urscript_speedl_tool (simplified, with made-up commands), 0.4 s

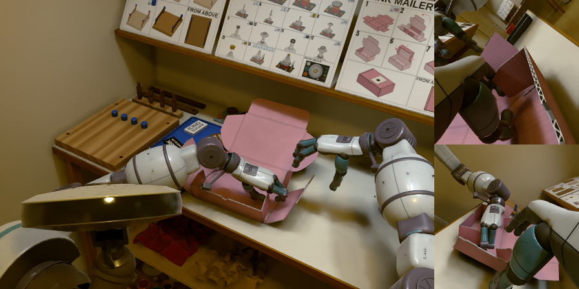R 282 868 1103, -30 94 18, -82 -35 46, 103, tips 22 -5 153, 29 117 155, 5 120 154. L 171 1008 1148, 44 88 19, -84 34 42, 17, tips 24 -32 133, 26 -84 135, 8 -54 92. Base. Camera 1852, 0 57 82, 100 0 0

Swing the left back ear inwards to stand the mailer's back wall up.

right: speedl(in_tool([-0.001, 0.002, 0.015, 0.02, 0.02, 0.00]), a=5)
right: rq_move(103)
right: set_thumb([0.000, 0.036, 0.000])
right: set_index([0.000, -0.033, 0.000])
right: set_middle([0.000, -0.034, 0.000])
left: speedl(in_tool([0.000, 0.000, 0.000, 0.00, 0.00, 0.00]), a=5)
left: rq_move(219)
left: set_thumb([0.000, 0.000, 0.000])
left: set_index([0.000, 0.000, 0.000])
left: set_middle([0.000, 0.000, 0.000])
set_base([0.000, 0.000, 0.000])
